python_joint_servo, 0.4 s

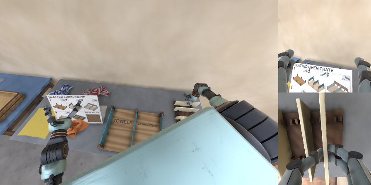R joints -4 50 55 58 -64 1, 313 -644 108, 0 0 -100, 86 -51 0, 3, tips 0 -9 145, 12 11 147, -12 11 146. L joints -25 15 128 1 -15 92, 509 249 434, 99 -11 -5, -11 -98 -17, 126, tips 0 75 145, 12 -74 147, -12 -74 147. Torso joints 931. Base. Head -25 55. Camera 116 -32 903, 52 -24 -82, -42 -91 0
right.servo_j([-0.076, 0.874, 0.952, 1.007, -1.122, 0.026])
right.gripper.move(0.003)
right.move_thumb(0.000, -0.009, 0.145)
right.move_index(0.012, 0.011, 0.147)
right.move_middle(-0.012, 0.011, 0.146)
left.servo_j([-0.443, 0.256, 2.241, 0.024, -0.260, 1.610])
left.gripper.move(0.126)
left.move_thumb(0.000, 0.075, 0.145)
left.move_index(0.012, -0.074, 0.147)
left.move_middle(-0.012, -0.074, 0.147)
torso.move(0.931)
base.move(0.000, 0.000, 0.000)
head.move(-0.437, 0.958)

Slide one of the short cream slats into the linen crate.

right.servo_j([-0.299, 1.070, 1.271, 1.172, -1.144, 0.251])
right.gripper.move(0.000)
right.move_thumb(0.000, 0.007, 0.137)
right.move_index(0.012, -0.001, 0.142)
right.move_middle(-0.012, -0.001, 0.141)
head.move(-0.434, 0.958)
